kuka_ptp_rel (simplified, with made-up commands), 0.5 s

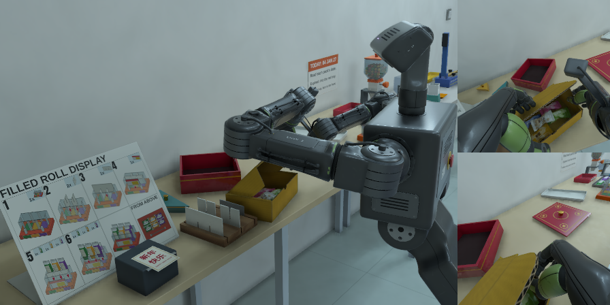R joints 76 61 -89 131 31 -93 160, 480 -261 110, 59 29 -75, 30 -94 -13, 6, tips 14 36 124, 20 56 126, 4 57 125, -12 51 121, -28 53 109. L joints 99 9 -85 107 62 -81 100, 425 -124 218, -4 -29 -96, -99 11 0, 71, tips 15 -4 124, 21 -89 125, 4 -90 125, -12 -90 121, -27 -92 108. Torso joints 391. Base. Camera -207 1211 740, 50 -80 -34, -86 -52 -5

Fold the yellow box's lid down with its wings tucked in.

R: PTP_REL {A1 0.00, A2 0.02, A3 0.02, A4 0.10, A5 0.01, A6 -0.08, A7 0.03}
R: GRIP(96.0)
R: SET_thumb({thumb_x 1.0, thumb_y -40.5, thumb_z -0.3})
R: SET_index({index_x 1.3, index_y 44.1, index_z -1.5})
R: SET_middle({middle_x -0.1, middle_y 44.2, middle_z 1.3})
R: SET_ring({ring_x -0.1, ring_y 43.7, ring_z 0.5})
R: SET_little({little_x -0.4, little_y 43.5, little_z -6.9})
L: PTP_REL {A1 0.22, A2 -3.33, A3 -0.80, A4 1.66, A5 -1.54, A6 -5.49, A7 9.33}
L: GRIP(69.9)
